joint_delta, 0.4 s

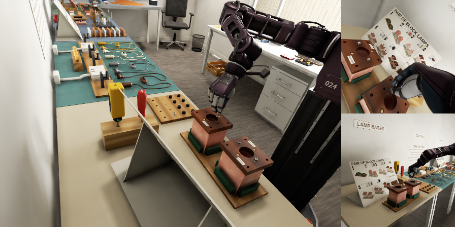R joints 109 61 -115 122 60 -58 63, 487 -188 174, 0 -1 -100, 99 16 0, 1, tips 12 32 105, 20 47 106, 6 44 106, -8 34 52, -17 34 47. Torso joints 630. Base. Camera 957 131 519, -53 -63 -57, -80 59 10

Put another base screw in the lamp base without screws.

R482482503502477500530499t501504499i499497499m500499500r500500500l500500500 B500500500
